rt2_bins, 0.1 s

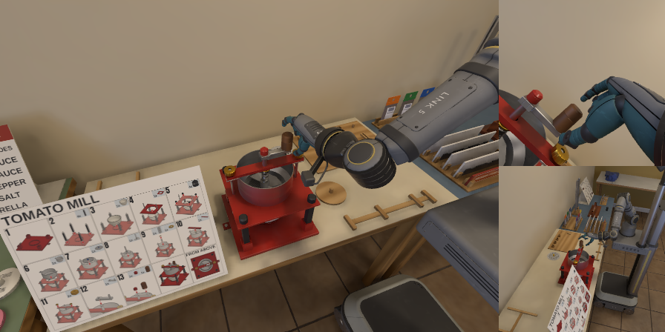R 389 432 1073, 65 8 -76, 75 9 65, 42, tips 13 2 105, 13 76 106, 6 36 62. Base. Camera -19 644 1409, 71 -18 -68, -30 -95 -6

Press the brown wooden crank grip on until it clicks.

0 126 129 126 130 113 130 122 128 128 128 128 128 128 128 128 128 128 128 128
